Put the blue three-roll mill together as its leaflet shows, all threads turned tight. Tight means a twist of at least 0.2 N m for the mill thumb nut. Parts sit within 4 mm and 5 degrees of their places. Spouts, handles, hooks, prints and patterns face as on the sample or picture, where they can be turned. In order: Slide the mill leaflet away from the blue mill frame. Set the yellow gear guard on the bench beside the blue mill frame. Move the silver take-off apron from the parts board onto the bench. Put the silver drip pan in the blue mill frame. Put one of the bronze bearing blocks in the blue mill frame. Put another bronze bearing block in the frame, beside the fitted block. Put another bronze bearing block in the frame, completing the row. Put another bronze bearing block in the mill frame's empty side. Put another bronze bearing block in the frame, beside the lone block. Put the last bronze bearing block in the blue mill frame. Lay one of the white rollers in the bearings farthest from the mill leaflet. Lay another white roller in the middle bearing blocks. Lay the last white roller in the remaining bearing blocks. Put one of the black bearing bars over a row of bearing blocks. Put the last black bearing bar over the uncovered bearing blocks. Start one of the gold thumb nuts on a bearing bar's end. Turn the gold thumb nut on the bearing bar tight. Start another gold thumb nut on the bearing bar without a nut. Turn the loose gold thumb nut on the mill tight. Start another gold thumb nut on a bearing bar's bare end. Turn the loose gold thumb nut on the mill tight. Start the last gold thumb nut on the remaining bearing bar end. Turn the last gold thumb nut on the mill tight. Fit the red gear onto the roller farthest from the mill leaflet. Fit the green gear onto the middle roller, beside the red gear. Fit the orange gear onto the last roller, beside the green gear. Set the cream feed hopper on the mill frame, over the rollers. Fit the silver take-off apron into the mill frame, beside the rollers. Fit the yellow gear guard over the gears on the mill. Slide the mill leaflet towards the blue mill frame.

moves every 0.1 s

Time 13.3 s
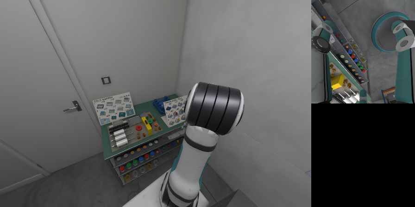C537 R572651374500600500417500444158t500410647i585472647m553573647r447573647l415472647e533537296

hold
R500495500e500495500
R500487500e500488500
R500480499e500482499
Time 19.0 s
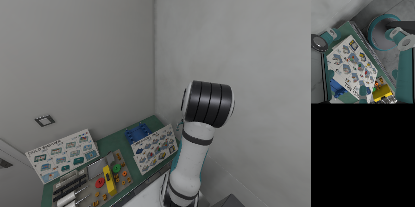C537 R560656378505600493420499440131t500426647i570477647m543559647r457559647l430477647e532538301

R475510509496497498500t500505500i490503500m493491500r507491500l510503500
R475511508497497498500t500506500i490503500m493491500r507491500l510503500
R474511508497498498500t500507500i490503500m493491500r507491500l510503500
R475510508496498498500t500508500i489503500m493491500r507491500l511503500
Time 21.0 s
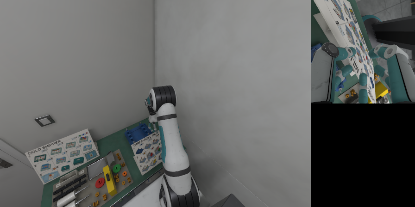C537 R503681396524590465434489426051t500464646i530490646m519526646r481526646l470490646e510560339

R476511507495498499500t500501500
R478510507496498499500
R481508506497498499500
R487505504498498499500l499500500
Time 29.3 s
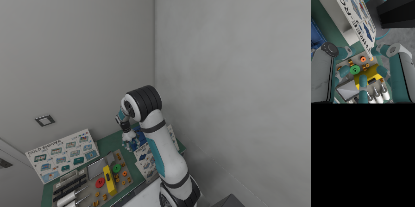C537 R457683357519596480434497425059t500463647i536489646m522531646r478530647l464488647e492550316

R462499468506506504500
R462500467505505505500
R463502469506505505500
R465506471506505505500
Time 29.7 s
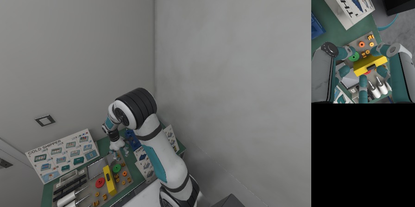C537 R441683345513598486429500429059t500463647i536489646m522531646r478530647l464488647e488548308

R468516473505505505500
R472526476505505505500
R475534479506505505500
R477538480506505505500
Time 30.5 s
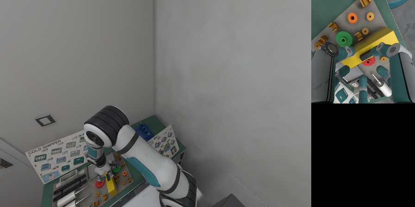C537 R415712324498600504419501441059t500463647i536489646m522531646r478530647l464488647e466562303

R488522489
R494512493502501502500
R499505497
R501501499500500501500
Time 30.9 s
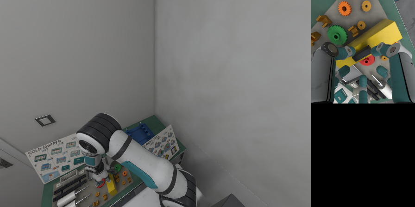C537 R411720321495600508418500443059t500463647i536489646m522531646r478530647l464488647e460567301

hold
hold
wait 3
R502498501
hold
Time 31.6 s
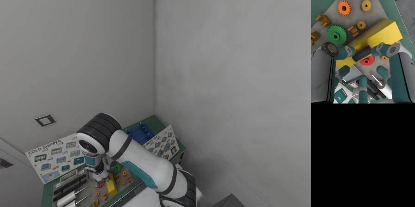C537 R411719321494599508418500443059t500463647i536489646m522531646r478530647l464488647e461567301

hold
hold
R502502500
R503505500
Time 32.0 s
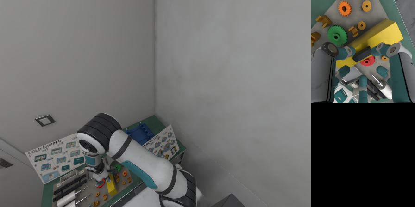C537 R411720321494600508418500443059t500463647i536489646m522531646r478530647l464488647e460567301

R504510501501501500500
R504513501
R503513500
R502511501
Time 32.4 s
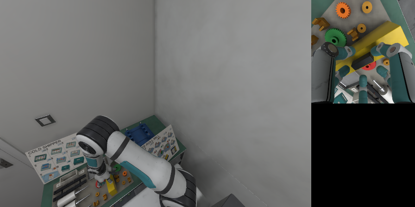C537 R412726322494599509417500444059t500463647i536489646m522531646r478530647l464488647e458571302

R502507500
R502503500
hold
R501500500i501499501
hold
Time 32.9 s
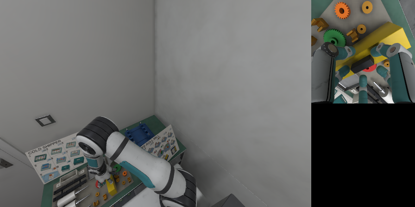C537 R412728322495599509417500444059t500463647i535489646m522531646r478530647l464488647e456573303

Rt500503500i499500501m498497500r502497500l503501500
Rt500505500i497501501m498496500r503496500l505502500
Rt500505500m498496500r503496500
Rt500505500i497501501m497496500r503496500l500500499
Rt500505500i496501500m497496500r503496500l500500499
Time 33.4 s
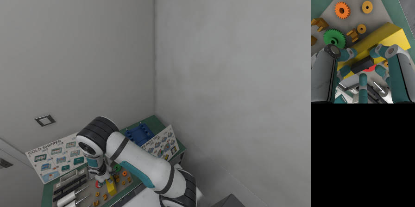C537 R412727322495599509417500444049t500468647i532491646m520527646r481526647l466489647e456573303

Rt500505500i496501500r503496500
Rt500505500i496500500m497496500r503496500
Rt500505500i496500501m497496500r503496500
Rt500505500i497500501r503496500
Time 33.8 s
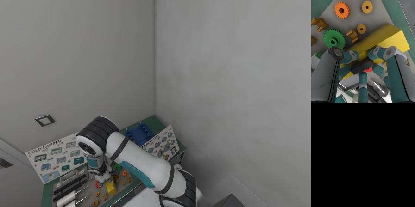C537 R412728322495599509417500444037t500474647i527492646m516522646r484522647l464489647e457573303

Rt500505500i501499501m497496500r503495500l501500500
Rt500505500m497496500r503495500l501500500
Rt500505500m497496500r503495500
Rt500505500m497496500r504495500
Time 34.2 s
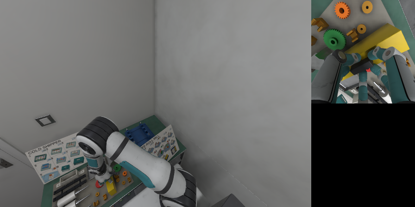C537 R412728322494599509417500444026t500480647i527492646m513518647r487517647l464488647e457573303

Rt500505500m497496500r501499499
Rt500505500m497496500
Rt500505500m498498500
Rt500505500m500500499
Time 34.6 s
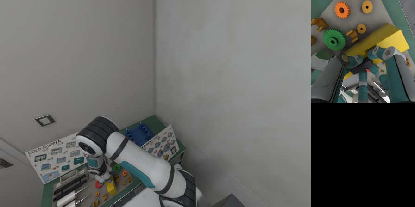C537 R412728322494599509417500444019t500486647i527491646m511515647r488516647l464488647e457573303

Rt500505497i494502497m495493495r505493496l508503497
Rt500513491i480506490m487481487r513482488l522507491
Rt500521484i470510481m481472477r519473478l532511483
Rt500523483i469510480m481471475r518472476l530512483
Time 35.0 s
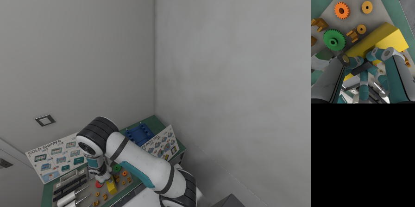C537 R412728322494599509417500444013t500488645i522492644m508514645r493515645l478489642e457573303

Rt500520486i475510484m485474479r513474480l511510494
Rt500516490i482508490m489478485r509478485l492508504
R501497500i482508490m490477484l489509505
R501494500i482509490m491477484l489510504
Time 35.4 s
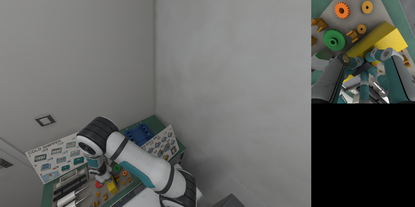C537 R412728322494599509417500444013t500488645i521492644m507514645r493515645l483489641e457573303

R501489499t501517489l493511501
R501485499t501517489i484510490m492477485l497511500
R502483500t501517489l499511499
R502484500t501519487i481512488m491474482r511475482l502512498
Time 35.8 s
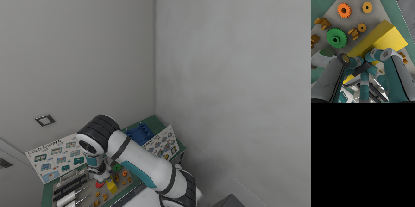C537 R412722322494599509417500444013t500488646i520492644m508513645r494515645l479491643e459569302

R501487500t501521485i478513485m489472479r512472479l505513496
R501492500t502523483i475514482m487469475r513470476l507514494
Rt502523483
Rt502523483i476515482l506514495
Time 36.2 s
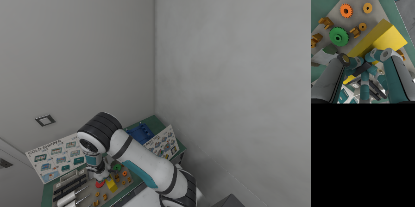C537 R412719322494599509417500444013t500489645i520492644m508513645r494515645l480492642e461566301

Rt502523483m487469474r512469475l505514495
R501498499t502523483m488468474
Rt502523483i476515482r512468475
Rt502523483i476516482l504515496
Rt502523483m489468475l503515496
R501498499t502523483r511468475
Rt503523483
Rt503523483i476516481r511467474l502516496
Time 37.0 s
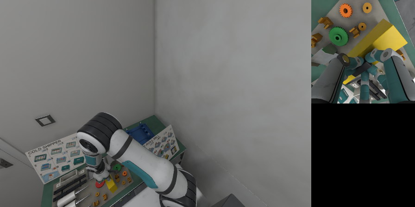C537 R412719321494599509417500444013t500489645i520493644m508513645r494515645l480492642e461566301

Rt503523482
R501498501t503523482i476516481m490467474r510467474
R501496505t503523482l501517496
R500493512t503523482
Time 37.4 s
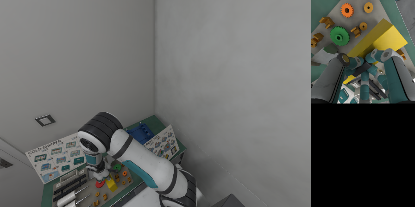C537 R412718323494599509417500444013t500489645i520494644m508513645r494515645l480492643e461566301

R499488523500501501500t503523483r510466474l500517497
R498483533500502501500t503523483
R497480541501503500500t503523483m491466474
R496481546501503500500t504523482i476516481r509466473l501517496
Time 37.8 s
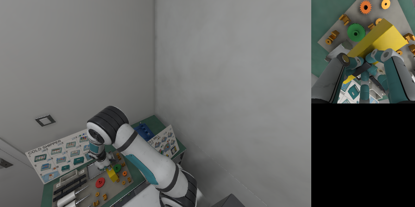C537 R410711339494599509415500447013t500489645i520494643m508513645r494515645l480492643e465565307

R496484548t504523482r509465473
R496489549501502501500t504523482
R496494550501503501500t504523482
R496496551501503500500t504524482m491466473r508465473
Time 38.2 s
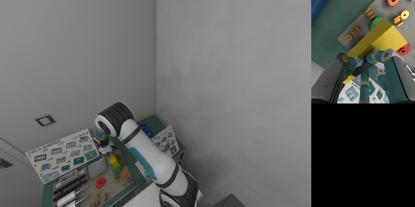C537 R407708361494599510413500450013t500488645i520495643m508512645r494515645l479492643e467568316

R495498551501503500500t504524482
R495498550501502501500t504524482
R496499550500502501500t504524482m492466473l501518496
R496500551501503501500t504524482
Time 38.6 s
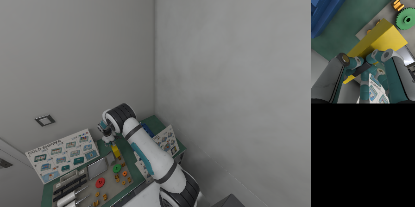C537 R405708384494599510412499453013t500488645i520495643m508512645r494515645l479492643e467577327

R496504550501503501500t505524482
R496509547501502501500t505524482m492465473r507465473
R496517545501502501500t505524482
R496521544501502501500t505524482
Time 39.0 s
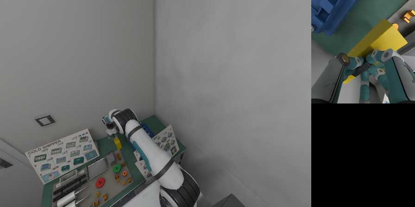C537 R402714405493599510410499456013t500488645i520495643m508512645r494515645l479492643e466592337

R497522540501503501500t505524482r507464473
R497519534t505524482
R499513524501501501500t505524482
R500507514501501501500t505524482
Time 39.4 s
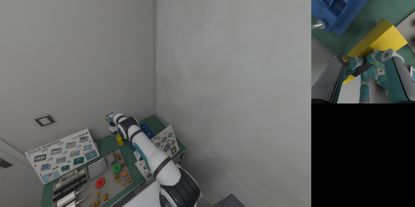C537 R400722418493599511409498459013t500488645i520495643m508512645r494515645l479492643e466612343

R500501506t505524482i476515482
Rt505524482
Rt505524482r507464472
Rt505524482
R502499499t505524482
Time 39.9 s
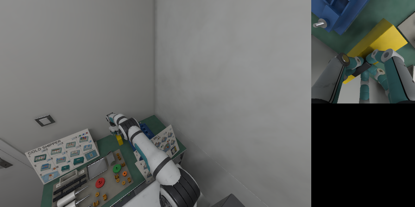C537 R400723419493599512409498459013t500488645i520495643m508512645r494515645l479492643e466615344

R502501499t505524482
R502503499t505524482
R502507499t505524482r506463472
R502510499501500501500t505524482
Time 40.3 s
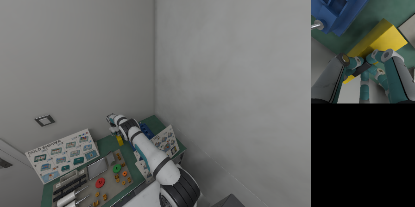C537 R400726419493599512409498459013t500488645i520495643m508512645r494515645l479491643e466617344

R502511499t505524482
R502510499t505524482
R502506499t505524482
R501501500t505524482r506463471
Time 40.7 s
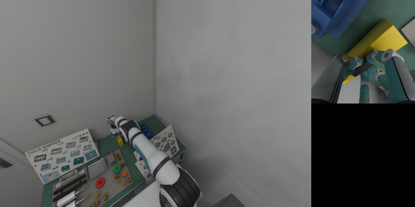C537 R400730419492599512409498459013t500488645i520496643m508512645r494515645l479491643e466620344

Rt505524482
Rt505524482i477514483l502519495
Rt505524482
Rt505524482
R502500499t503518487i482511488m491472479r507469478l503511497
Rt501507496i493504497m497490495r503490495l501504499
Rt500499500i500501500m501500500r500501500l499500500
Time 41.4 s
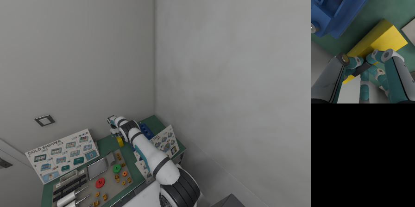C537 R400730419492599512409498459013t500488645i521495644m508512645r493515645l480491643e466620344

Ri501500500m501500500
R501500499m501500500r499500500
Rt500500499i501500499m501500499r499500499l498501500
Rt500498499i502500499m503502499r498501499l496500500
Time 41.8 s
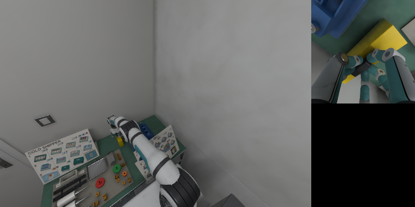C537 R400730419492599512409498459017t500486645i522495644m508514645r493517645l479490643e466620344

Rt500490500i508497501m507507500r493505500l489499502
Rt500482500i514494502m511512501r489509501l482498503
Rt500477500i518492503m512515501r488510501l479496503
Rt500484501i522491503m513516501r491509501
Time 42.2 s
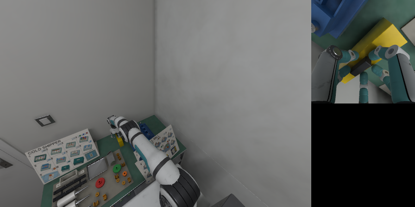C537 R400730419492599512409498459044t500469645i530491643m517524645r484524646l463488645e466620344

Rt500493501i521491503m508510501l493498501
Rt500500501i520492503m502503501l499500501
R503500499i518493503m498498501l502500501
R503497498500501500500t500495500i522492502m501502500r496505500l496499500
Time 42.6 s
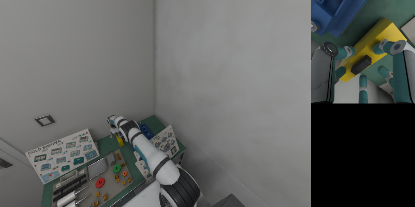C537 R400729419492599512409498459060t500463646i543486645m524532646r479530646l456486647e466620344

R502491496500502500500t500491500i525491501m504506500r494508500l492497500
R500486493500504501500t500488500i525491499m506509500r493510500l489497500
R498483488500509501500t500488500i511497499m507510500r492510500l489496500
R497485482500513501500t500488500i500501500m507510500r493510500l489496500
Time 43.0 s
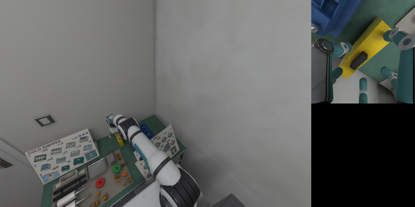C537 R400724416493599512406497467081t500451646i569477646m529539647r472539646l447483647e465612343

R495489478500515501500t500489500i497502501m507510500r493510500l489496500
R495492476499517501500t500489500i500500501m507510500r493510500l488496500
R495494475499518501500t500489500i505498501m507510500r493510500l488496500
R496495475499518501500t500489500i508497500m507509500r493510500l489497500
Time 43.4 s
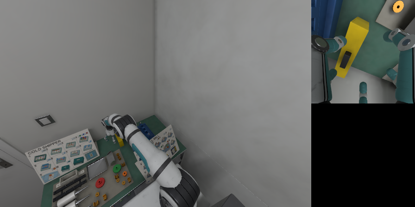C537 R397721407494599513401496488106t500439646i567478646m536549647r464549646l435479647e463603338

R495496475498518502500t500492500i506498500
R495497475498518502500i502500500m503504500l498499500
R495498475498517501500i499501500l501500499
R494498475498517501500i498501500
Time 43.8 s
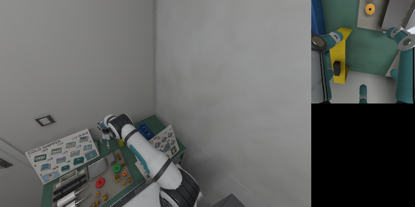C537 R394720395496599512402493519125t500429646i573476647m542557647r459557646l428476647e461598333

R495499475498518501500i497501500l502501500
R495499475498518501500i497501500l502501500
R495499475498517501500i497501500l503501500
R495499474498517501500i497501500l503501500
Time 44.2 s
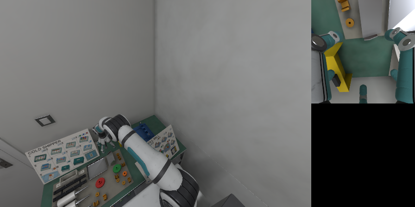C537 R392720383498599510411493545126t500429646i570477647m542557647r459557646l430477647e458595329

R495499475498518501500
R495501476498518500500
R496505477498518500500
R496509478497517501500
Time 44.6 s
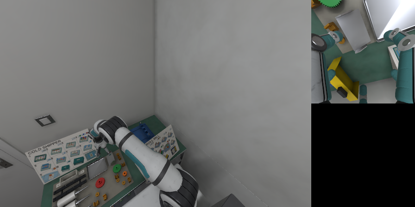C537 R389721373500600508427494568126t500429646i568478647m542557647r459557646l432478647e456594325

R497513480497517501500
R497515482498518501500
R497516482498518501500
R497517482497517501500
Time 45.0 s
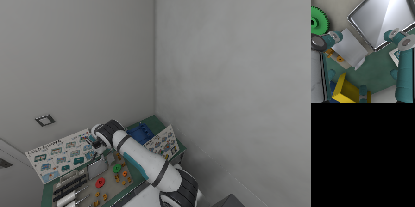C537 R387727365500600505446496584126t500429646i568478647m542557647r459557646l432478647e453598322

R497515483497515501500
R498513486498514500500
R499508490498510500500
R500504493499506500500
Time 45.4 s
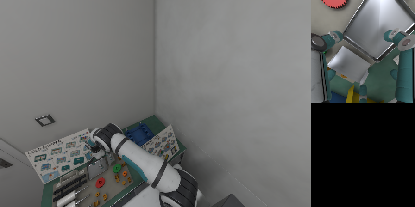C537 R386735358501600501468500595126t500429646i568478647m542557647r459557646l432478647e451602321

R501501497
R501500499
hold
hold
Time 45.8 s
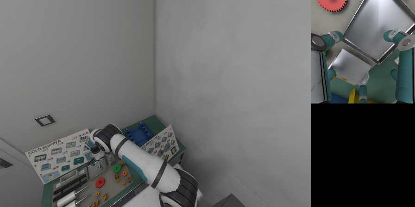C537 R385735357501600501470500595126t500429646i568478647m542557647r459557646l432478647e450602321

R501501500499500501500
R501504500
R502508500
R501511499
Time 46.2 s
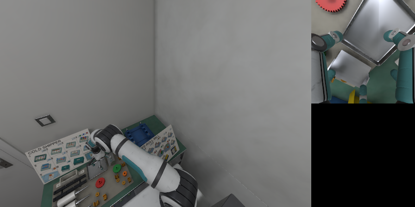C537 R385738357500600500470500595126t500429646i568478647m542557647r459557646l432478647e450604321

R501512499
R501510500500499501500
R502507500
R501502500t500498500i502499500m501502500r498502500l498500500
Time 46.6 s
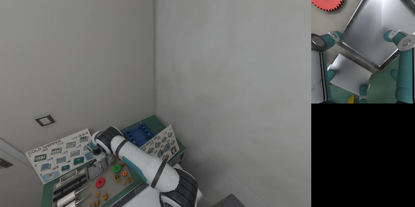C537 R385743357500600499469500595126t500429646i568478647m542557647r459557646l432478647e450608322

R500499499t500494500i505498500m503505500r496505500l495498500
R500499498t500491500i508497500m505507500r493509500l491497500
R500499498r493510500
R500499499i504499500r495510499l492496499
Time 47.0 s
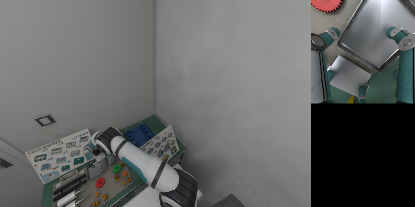C537 R385743356500600499469500595141t500421647i575475647m546564647r452561647l427479647e449609321

R500499499r498509499l493494499
Rt500501500i499500500m500500499r500507498l496494499
Rt500498500i502499500m502502500r499510498l493492498
Rr500511497l493491498
Rl492491498
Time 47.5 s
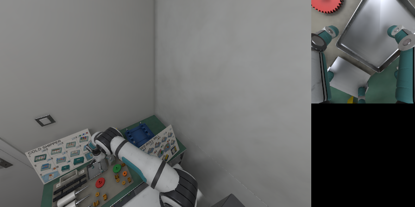C537 R384743356500600499469501595147t500418646i578475647m548566647r449563648l423480647e449609321

Rr501512497l492490497
Rl493489497
Rr501513497
Rr502513496l493488496
Rr502514496l493487496
R501498499
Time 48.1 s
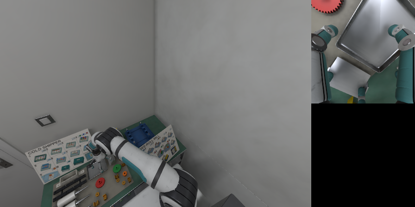C537 R384743356500600499469501595148t500418646i578474647m549567647r449563647l422480647e449609321

R501496499r502515496l492486496
R501491500r503516496l492485496
R501486501r503517495l492484495
R501483500
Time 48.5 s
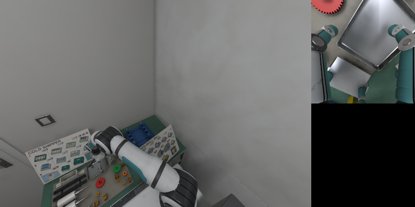C537 R384740356499600499469500595147t500418646i578474647m549567647r450563647l422480647e450606321

R502483499r503518495l491483495
R501485500r503520495l491482495
R501490500l490481494
Rr504521494
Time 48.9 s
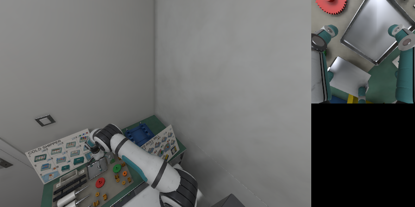C537 R384735356499600499469500595147t500418646i578474647m549567647r450562647l423479647e450602321

R502497500r504522494l489480494
Rr504523493l489479493
Rr504524493l489478493
Rl488478493
R501498500r504525492l488477492
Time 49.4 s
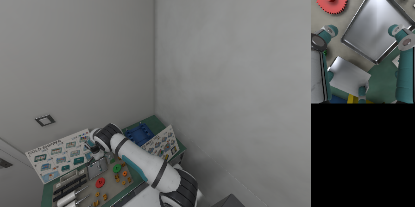C537 R384734356499600499469500595147t500418646i578474647m549567647r451562647l424479647e451602321

R501498501500499500500r504526492l487476492
R501497502500497500500r504527491l487475491
R502496503501495500500l486475491
R502495504501494500500r504528491l486474491
